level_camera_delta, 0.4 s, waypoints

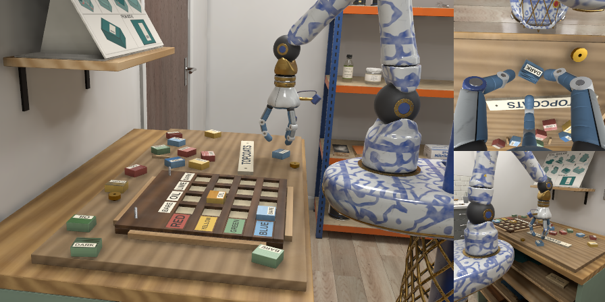R 168 341 1313, 1 100 0, -60 0 -80, 53, tips 0 -35 146, 30 17 146, -30 17 146. Base. Camera 418, 1 28 96, 100 -3 0

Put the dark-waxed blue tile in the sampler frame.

R499537496499500499500t500500500i500500500m500500500
